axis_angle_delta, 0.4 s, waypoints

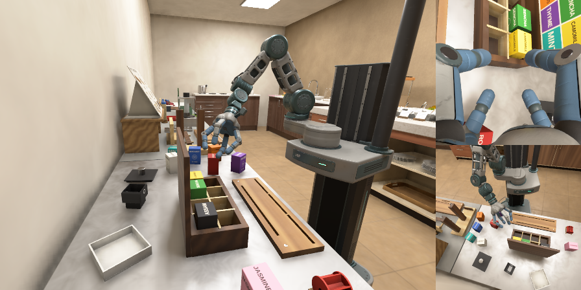R 494 -124 147, 64 45 -63, 61 -79 7, 68, tips 0 -44 157, 43 0 157, 0 43 158, -43 0 157. Camera 870 507 376, -49 -82 -28, -86 51 2

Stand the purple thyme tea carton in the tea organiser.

position: -5.1 -3.2 -0.3; rotation: -0.05 0.08 1.00 26.7; gripper: 6.8; index: 0.0 0.0 0.0; middle: 0.0 0.0 -0.1; ring: 0.0 0.0 0.0
